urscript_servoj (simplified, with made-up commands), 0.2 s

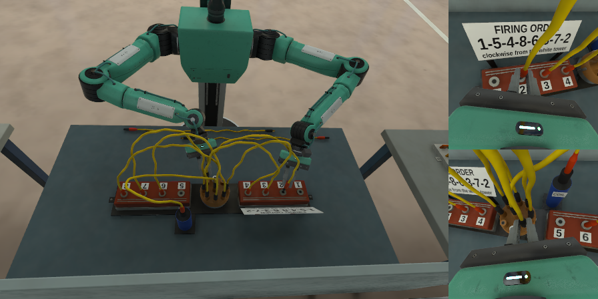R joints 96 30 -99 106 50 -63 71, 681 -34 149, 67 21 -71, 30 -95 1, 14. L joints 101 56 -110 104 61 -41 47, 715 280 125, 68 -22 -70, -30 -95 1, 15. Torso joints 574. Base. Camera 1135 -39 945, -58 8 -81, 4 100 7
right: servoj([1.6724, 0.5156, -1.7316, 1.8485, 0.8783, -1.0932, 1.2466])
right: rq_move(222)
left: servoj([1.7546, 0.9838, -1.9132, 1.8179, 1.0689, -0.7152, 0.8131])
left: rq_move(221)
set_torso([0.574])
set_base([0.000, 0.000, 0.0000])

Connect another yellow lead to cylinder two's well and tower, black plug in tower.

right: servoj([1.6662, 0.5101, -1.7330, 1.8396, 0.8739, -1.0886, 1.2460])
right: rq_move(254)
left: servoj([1.7483, 0.9804, -1.9125, 1.8121, 1.0645, -0.7102, 0.8148])
left: rq_move(254)
set_base([0.000, 0.000, 0.0003])
